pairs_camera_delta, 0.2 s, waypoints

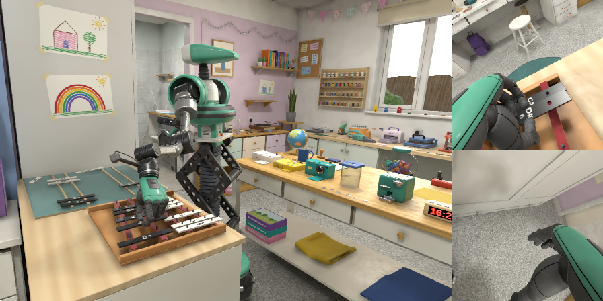R -350 -30 1969, 24 94 26, -94 15 31, 96, tips 15 -12 123, 21 106 124, 4 106 125, -13 107 122, -28 104 102. L -240 213 814, -23 97 6, -60 -19 78, 8, tips 18 -30 107, 18 -62 108, 7 -45 63, -10 -42 56, -22 -42 51. Base. Camera 442, 3 -98 -20

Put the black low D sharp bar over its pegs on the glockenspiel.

R: position x=+0 y=+0 z=+0 thumb thumb_x=+0 thumb_y=+0 thumb_z=+0 | L: position x=+0 y=+0 z=+0 rotation rx=+0.0 ry=+0.0 rz=+0.0 grip=-8 thumb thumb_x=-1 thumb_y=-3 thumb_z=-2 index index_x=+1 index_y=+5 index_z=-3 middle middle_x=+0 middle_y=+1 middle_z=+0 ring ring_x=+0 ring_y=+0 ring_z=+0 little little_x=+0 little_y=+0 little_z=+0 | base forward=+0 left=+0 turn_left=+0.0
